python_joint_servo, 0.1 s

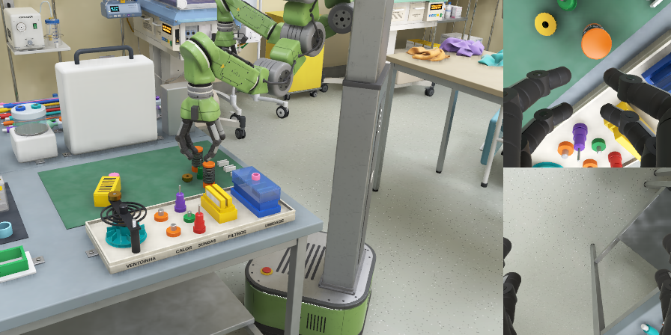R joints -1 -27 75 68 111 158 22, 443 -193 117, 0 0 -100, 1 100 0, 126, tips 18 -74 147, 18 74 147, -18 74 147, -18 -74 147. L joints 70 -17 64 72 105 165 40, 208 560 113, 0 1 -100, -99 -10 0, 27, tips 18 21 147, 18 -22 147, -18 -21 146, -18 21 146. Torso joints 698. Base. Camera -294 1670 650, 28 -86 -43, -94 -33 3
right.servo_j([-0.010, -0.472, 1.315, 1.186, 1.938, 2.761, 0.385])
right.gripper.move(0.126)
right.move_thumb(0.018, -0.074, 0.147)
right.move_index(0.018, 0.074, 0.147)
right.move_middle(-0.018, 0.074, 0.147)
right.move_ring(-0.018, -0.074, 0.147)
left.servo_j([1.229, -0.303, 1.109, 1.265, 1.828, 2.874, 0.703])
left.gripper.move(0.027)
left.move_thumb(0.018, 0.021, 0.147)
left.move_index(0.018, -0.022, 0.147)
left.move_middle(-0.018, -0.021, 0.146)
left.move_ring(-0.018, 0.021, 0.146)
torso.move(0.698)
base.move(0.000, 0.000, 0.000)

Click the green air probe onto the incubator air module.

right.servo_j([-0.009, -0.471, 1.315, 1.187, 1.939, 2.761, 0.385])
left.servo_j([1.158, -0.429, 1.152, 1.339, 1.818, 2.886, 1.181])
left.move_thumb(0.019, 0.021, 0.147)
